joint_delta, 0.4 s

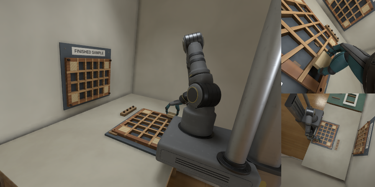R joints 48 30 -34 132 -93 -54 29, 220 -290 869, 5 -5 -100, 100 -2 5, 50, tips 13 7 105, 20 69 105, 5 69 105. Torso joints 581. Base. Camera 71 606 1236, 39 -88 -27, -90 -43 9

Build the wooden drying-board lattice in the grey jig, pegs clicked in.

R515533477478494468487485t501516499i499491499m500492498 T499
